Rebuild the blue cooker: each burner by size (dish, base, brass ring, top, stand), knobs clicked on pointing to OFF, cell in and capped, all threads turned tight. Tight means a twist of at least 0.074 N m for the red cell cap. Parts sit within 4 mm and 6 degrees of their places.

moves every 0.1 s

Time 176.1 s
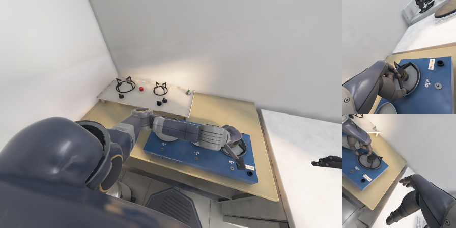C550 R618596263500600500514500599096t515488623i521606624m504606625r487607622l472604602e607603188 L567623307516598508414518453020t515477624i515429625m506455562r490458556l478458550e470601327 E528550

L501498501498500504500
hold
hold
hold
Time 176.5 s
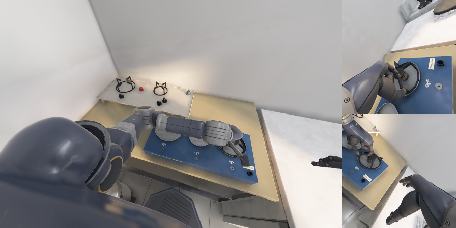C550 R618596263500600500514500599096t515488623i521606624m504606625r487607622l472604602e607603188 L568623308512599506413513452020t515477624i515429625m506455562r490458556l478458550e472600328 E528550

L499499499t500486497i502514497r500499500
L499498499500500500500t500495499i501505499r500499500
Lt500501500i500499500r500501500
Lt501502500i500498500r500501500
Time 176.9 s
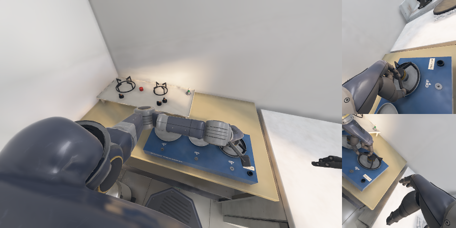C550 R618596263500600500514500599096t515488623i521606624m504606625r487607622l472604602e607603188 L568623308512599506413513452022t514478624i515428625m506455562r490457556l478458550e473600328 E528550

L499497500t501503500i500497500
L499496500t500503500i500497500
L498491499i500498500
L496485501t500501500i500501500m500501502r500500501l500501501
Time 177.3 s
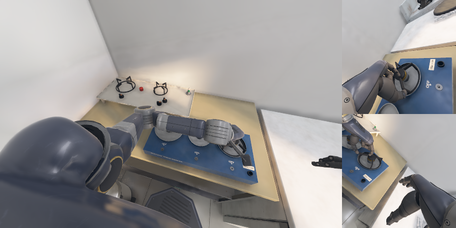C550 R618596263500600500514500599096t515488623i521606624m504606625r487607622l472604602e607603188 L568621307512599506413513452027t515482624i515424625m506455562r490458556l478458550e473599329 E528550

L489481511500499500500i500501500m500501506r500502503l500501503
L479480523t500499500m500502507r500501506l501503504
L470486532500499500500m500501507r500501504l501502505e465495506
L466493537m500500506r500500503e456498503
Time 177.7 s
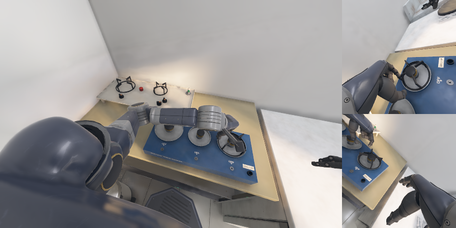C550 R618597263500600500514500599096t515488623i521606624m504606625r487607622l472604602e607603188 L560613317512599507414514451025t515481624i515425625m506457570r490459561l479461555e464597331 E528550

L464498538500499500500r500500502e454502497
L464499538500498500500r500500502l500500502e456504493
L465500539m500500501r500500502e458503491
L466500539500499500500r500500502l500500502e461502490
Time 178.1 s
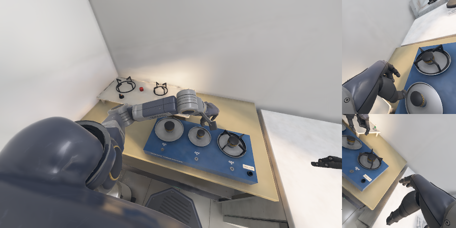C550 R618597263500600500514500599096t515488623i521606624m504606625r487607622l472604602e607603188 L545613334512599507415514450025t515481624i515425625m506457573r490460563l478461557e445598328 E528550

L465500539500498500500r500500502e465501488
L465499538r500500502l501500502e468500488
L465500538501499500500e472499488
L465500539501498500500e475499488
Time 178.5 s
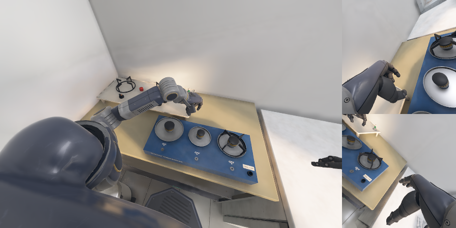C550 R618597263500600500514500599096t515488623i521606624m504606625r487607622l472604602e607603188 L530613351512599507416514448025t515481624i515425625m506457574r490460566l479461559e431598323 E528550

L465499539e479498490
L465499539500499500500e482498491
L465499539500499499500e486496493
L465500538500498500500e488495495
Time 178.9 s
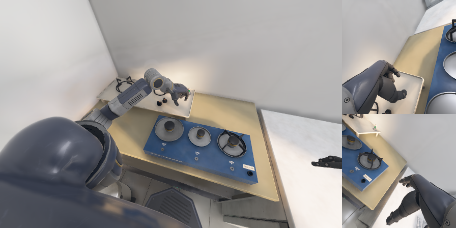C550 R618596263500600500514500599096t515488623i521606624m504606625r487607622l472604602e607603188 L515613369513599508417515446025t515481624i515425625m506457574r490460566l479461560e423597319 E528550

L465500538e491494498
L466499538501499500500e494494500
L466499539501498500500e496493501
L465500538500498500500e499492504
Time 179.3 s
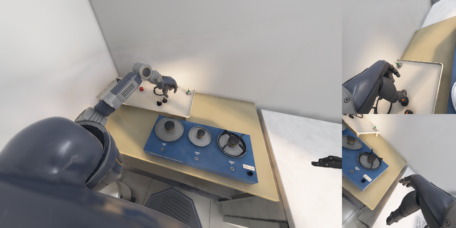C550 R618596263500600500514500599096t515488623i521606624m504606625r487607622l472604602e608603188 L500613387512599508418515444025t515481624i515425625m506457574r490460566l479461560e420594318 E528550

L465500538e500491506
L466500538501499500500e503490508
L467499537501498500500e505488510
L468500535e507488511
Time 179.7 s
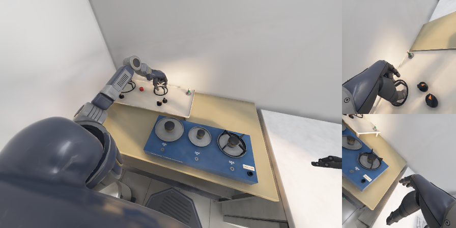C550 R618597263500600500514500599096t515488623i521606624m504606625r487607622l472604602e607603187 L485614404513599509420515443025t515481624i515425625m506457574r490460566l479461560e421589322 E528550

L472501530e508489511
L478503523501499500500e508491510
L486504515
L493505507
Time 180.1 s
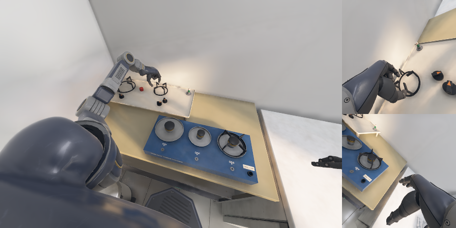C550 R618597263500600500514500599096t515488623i521606624m504606625r487607622l472604602e607603187 L476615414513599509420516442025t515481624i515425625m506457574r490460566l479461560e424586325 E528550

L497503502
hold
hold
hold
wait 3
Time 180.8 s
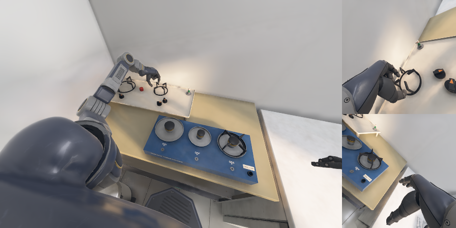C550 R618597263500600500514500599096t515488623i521606624m504606625r487607622l472604602e607603187 L475616416512599510420516442025t515481624i515425625m506457574r490460566l479461560e424586326 E528550

L501499498
hold
hold
hold
L500504499500499500500
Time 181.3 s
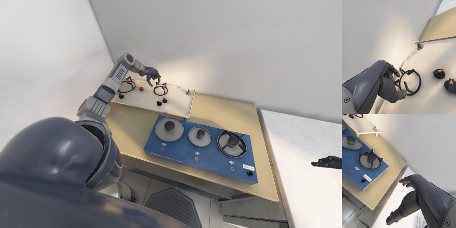C550 R618597263500600500514500599096t515488623i521606624m504606625r487607622l472604602e607603187 L475616415512599510420516442025t515481624i515425625m506457574r490460566l479461560e424586326 E528550

L501510498
L501515498
L500517499t500496500i500504500
L500514499t500495500i500505500
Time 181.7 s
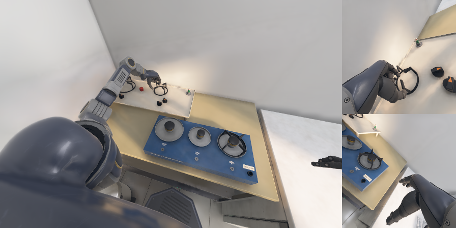C550 R618597263500600500514500599096t515488623i521606624m504606625r487607622l472604602e607603187 L475622415512599509421516441024t515481624i515426625m506457574r490460566l479461560e425589325 E528550

L500508499500499500500t500495500
L499503499t500495500i500505500
L499501499t500499500i500505500
Li500501500
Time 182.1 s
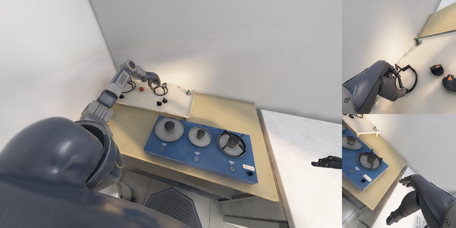C550 R618597263500600500514500599096t515488623i521606624m504606625r487607622l472604602e607603188 L475625415512599510421516440018t515476625i515430626m506457574r490460566l479461560e425590324 E528550

L500500499t501493498i501507498r500500499l500500499
Lt501486496i502513496m500500497r500500497l500500497
Lt501481495i502518495
Lm500500497r500500497l501500497
Lm500500497r500500497l501499497e494491501
Lm500500497e490484502
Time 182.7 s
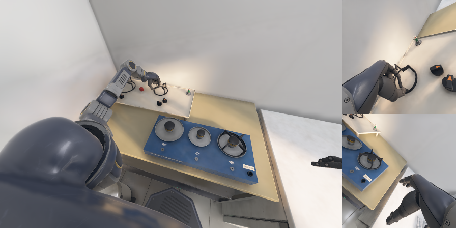C550 R618597263500600500514500599096t515488623i521606624m504606625r487607622l472604602e607603188 L475625415512599509421515440015t515474624i515432625m506457570r491460562l479461556e424589324 E528550

Lm500500497r500500497l500500498e490482502
Lm500500497r499500497l500500498e491482502
Le492482502
Lm500500497r500499497l500499498e493480502
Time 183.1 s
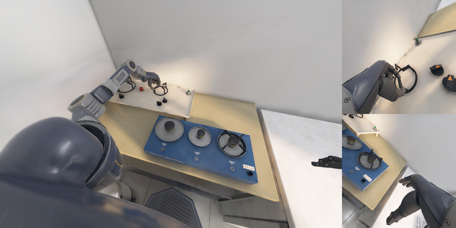C550 R618596263500600500514500599096t515488623i521606624m504606625r487607622l472604602e608603188 L475625415512599509421515440015t515474624i515432625m506457566r490460559l479460553e420581325 E528550

Le496484502
hold
Lt502483496m500499498r499499499l500499499
hold
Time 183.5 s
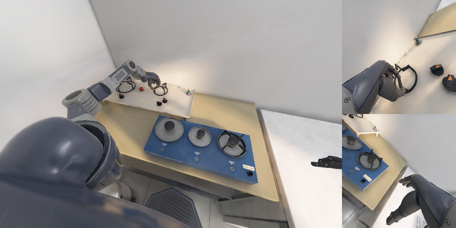C550 R618597263500600500514500599096t515488623i521606624m504606625r487607622l472604602e607603187 L475625415512599509421515440015t515474624i515431625m506456563r490458557l478459551e419577325 E528550

hold
Li503518495m500499500r500498499l500499500
L500498499
L500494499
L500488498
